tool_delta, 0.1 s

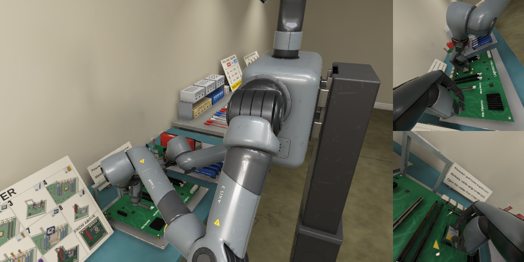R -154 664 908, 1 100 0, -79 1 61, 5, tips 17 30 122, 25 59 123, 6 45 64, -14 43 57. L -197 584 709, 0 100 1, 6 1 -100, 0, tips 17 -37 123, 24 -56 125, 6 -44 75, -13 -40 67. Base. Camera 702, 0 43 90, 100 0 0

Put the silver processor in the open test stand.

R500500501500500500495t501503499i500498499m500500500r500500500 L500500500t500501500i500499500m500500500r500500500 B500500500
